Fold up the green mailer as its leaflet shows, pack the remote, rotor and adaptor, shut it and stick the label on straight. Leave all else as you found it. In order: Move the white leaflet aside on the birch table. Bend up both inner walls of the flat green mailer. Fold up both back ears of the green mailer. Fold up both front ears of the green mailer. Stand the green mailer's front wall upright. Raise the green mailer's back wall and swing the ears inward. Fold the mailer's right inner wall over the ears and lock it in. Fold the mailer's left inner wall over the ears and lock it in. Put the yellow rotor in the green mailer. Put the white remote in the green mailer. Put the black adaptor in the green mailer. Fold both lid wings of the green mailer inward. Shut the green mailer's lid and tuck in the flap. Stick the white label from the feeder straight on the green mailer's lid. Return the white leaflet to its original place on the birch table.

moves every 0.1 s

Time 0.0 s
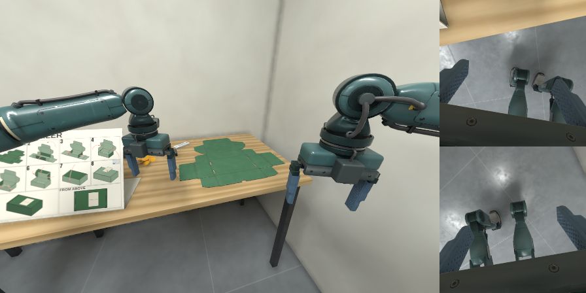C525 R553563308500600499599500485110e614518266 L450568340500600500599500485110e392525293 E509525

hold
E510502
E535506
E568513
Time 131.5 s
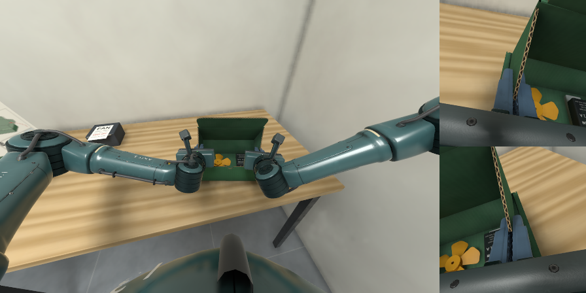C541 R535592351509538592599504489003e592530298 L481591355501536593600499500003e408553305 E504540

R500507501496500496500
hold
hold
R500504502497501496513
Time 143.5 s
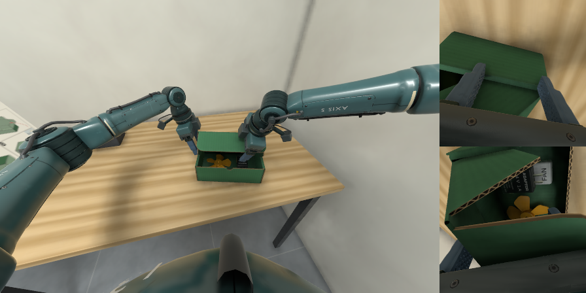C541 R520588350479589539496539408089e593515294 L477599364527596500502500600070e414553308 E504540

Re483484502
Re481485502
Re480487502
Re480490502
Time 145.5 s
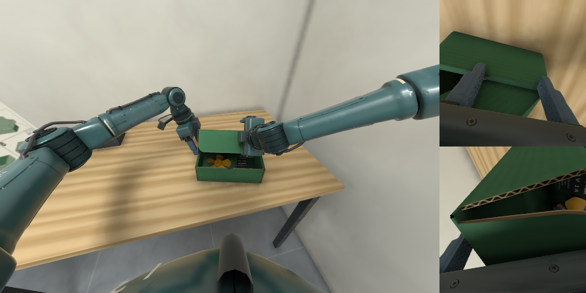C541 R520583361482555582498583444100e589510294 L477599364528596500502500600070e413553308 E504540

R501493512518500500500
R500494510515500500500e498509505
R500495508510500500500e481485502
R500497506e481481500
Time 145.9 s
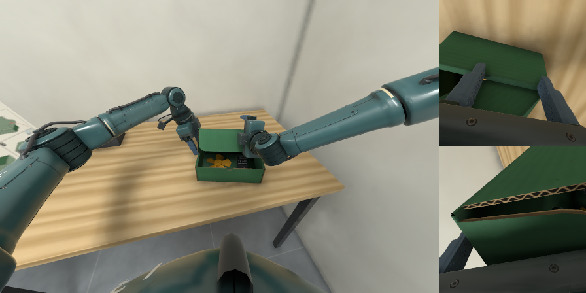C541 R520579363482539590499592460100e586512296 L477599364528596500502500600070e413553308 E504540

R500499505501501500500
hold
hold
R500508499496499501500e508509500
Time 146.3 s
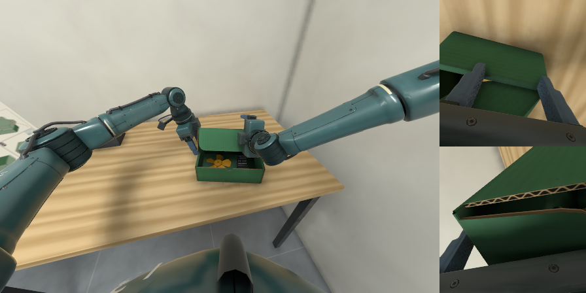C541 R521579363483539590499592460100e584509296 L477599364528596500502500600070e413553308 E504540

R500514494491499502496e514511499
R501517490486500502500e516510497
R501516487483500502500e517507495
R501513484482499502500e517507494
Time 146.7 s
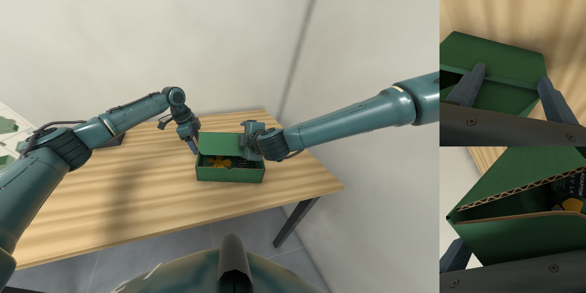C541 R520585357482558580497581441096e590512294 L477599364528596500502500600070e414553308 E504540

R501510484481499501504e515504494
R501507485481499501500
R500503487481499501500
R499501487481499501500
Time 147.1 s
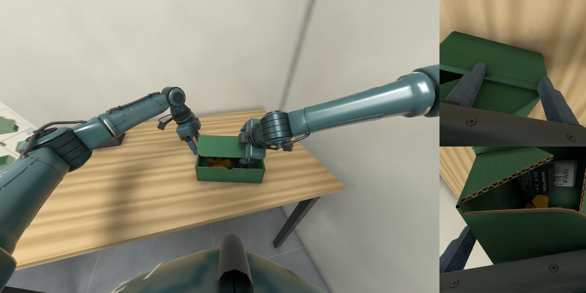C541 R520586350482577561496561421100e592510292 L477599364528596500502500600070e414553308 E504540

R499499488481499502510
R499497490481499502500
R499494492481499502500
R499494492481500501500
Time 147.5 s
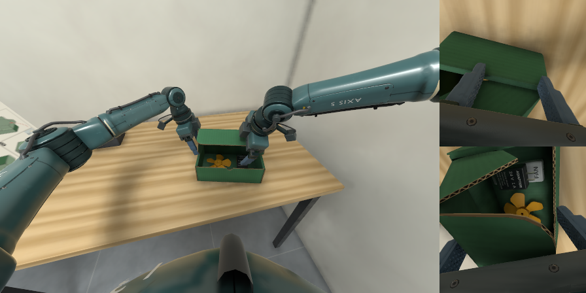C541 R520584345479591537495537407110e592507290 L477599364528596500502500600070e413553308 E504540

R500494492481500501500
R499493492481499501500
R499491492481499501500
R499489492481500501500
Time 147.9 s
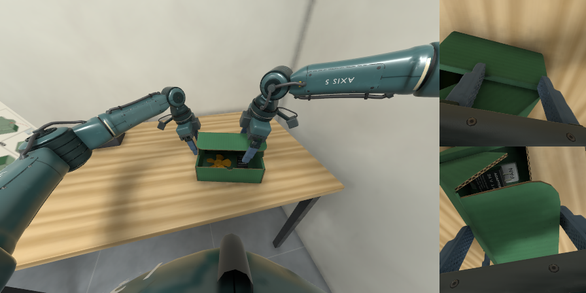C541 R520579341478597510496510401110e591510292 L477599364528596500502500600070e413553308 E504540

R499488493480500501500
R499490494480500501500
R499492495482500501500
R500495497485500501500
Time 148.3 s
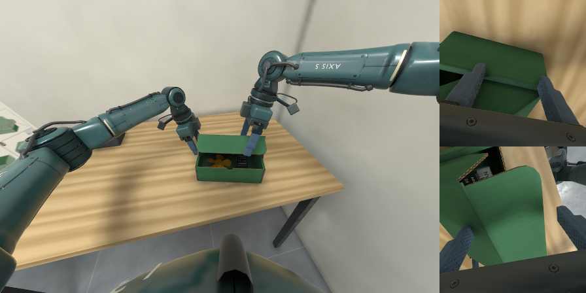C541 R519575339477596487496485401110e587513296 L477599364528596500502500600070e413553308 E504540

R500496498488500501500
R500499500493500500500
hold
hold
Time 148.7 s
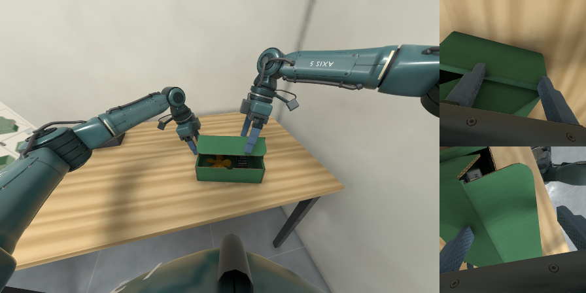C541 R519573338477594476496475403110e584515298 L477599364528596500502500600070e413553308 E504540

R501503504501500500465
R501504507502500500500
R501504508502500500500
R500504508502501500500
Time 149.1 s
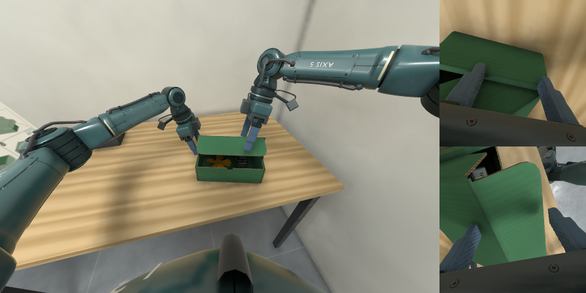C541 R519573340476595479496478403085e584515298 L477599364528596500502500600070e413553308 E504540

R500504508502501500500
R500503507502500500500
R501503505
hold
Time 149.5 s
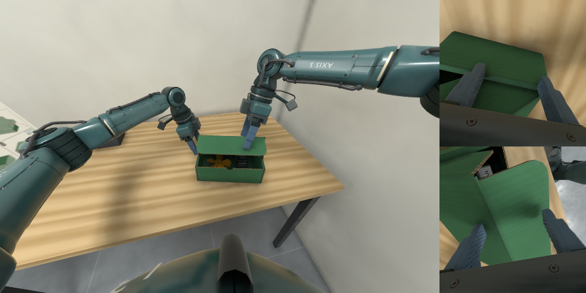C541 R519574341476596482496481402075e584515298 L477599364528596500502500600070e413553308 E504540

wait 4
R500503503
R500504503
hold
hold
